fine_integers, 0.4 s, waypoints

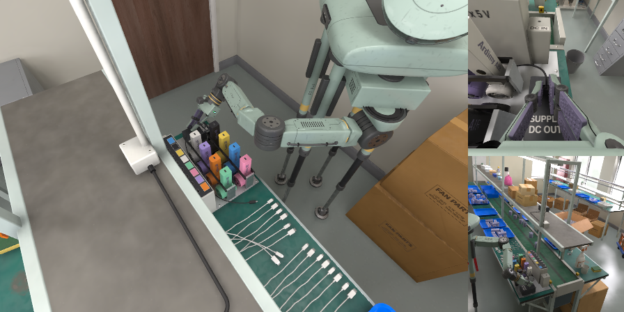R 102 -673 94, 49 -60 -63, -76 -65 3, 10. Base. Camera 831 -431 928, -57 -4 -82, -8 100 0
10171,-67327,9430,23111,-10418,10729,979,0,0,0

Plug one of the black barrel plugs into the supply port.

10120,-67415,9231,23120,-10425,10707,2499,2,-8,0
